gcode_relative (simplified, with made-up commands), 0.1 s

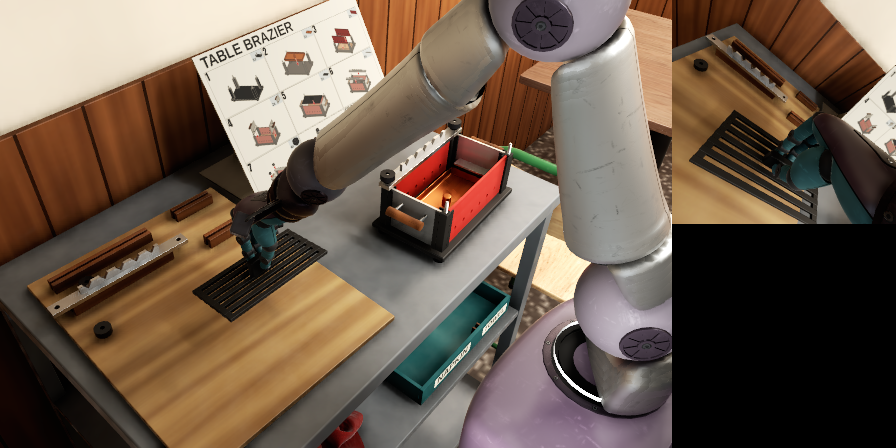R 521 141 103, 0 0 -100, 100 3 0, 7, tips 14 37 125, 22 58 128, 0 58 130, -10 40 66, -21 39 59. Base. Camera -28 526 738, 54 -53 -65, -71 -71 0

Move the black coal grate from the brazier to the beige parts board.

G91 G1 X-0.1 Y-0.3 Z-7.1 A0.0 B0.0 C0.0 S0.0
